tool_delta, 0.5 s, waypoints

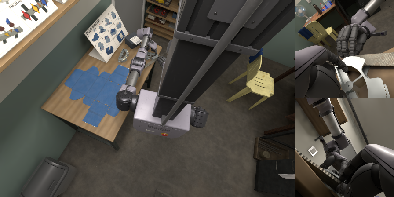R 211 1103 925, -65 6 76, -9 -100 0, 0, tips 16 39 124, 21 53 125, 5 53 125, -11 54 121, -29 50 109. L 144 1086 976, 0 100 1, -98 0 18, 53, tips 17 3 125, 24 -87 127, 5 -44 73, -11 -40 65, -27 -38 58. Base. Camera 1940, 9 90 42, 99 -10 0

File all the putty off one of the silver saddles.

R512503503500500500500t506536480i498478488m500488494r500497499l500500500 L504499508502501501507t498501499i501490499m500500500r500500500l500500500 B500500500
